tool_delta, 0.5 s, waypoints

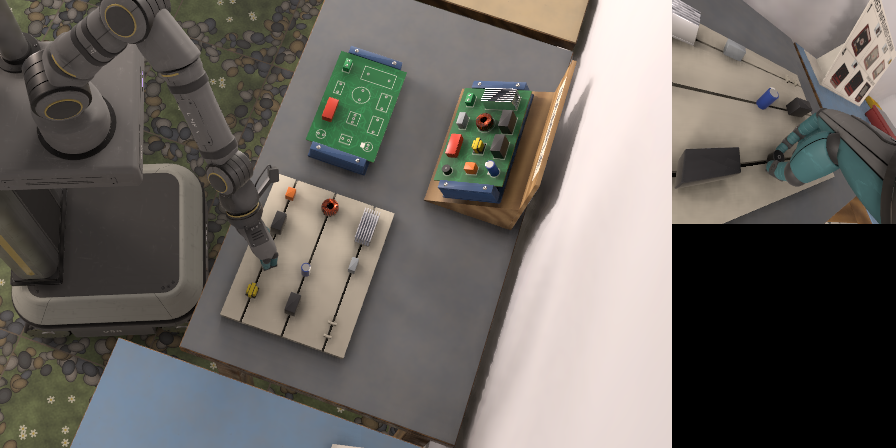R -57 1674 548, 1 100 0, 44 0 -90, 4, tips 13 28 104, 13 53 105, 5 37 60. Base. Camera 1687, 4 94 34, 100 -4 0

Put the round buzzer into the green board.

R504497470500500500496t501508497i501492498m500500496 B500500500
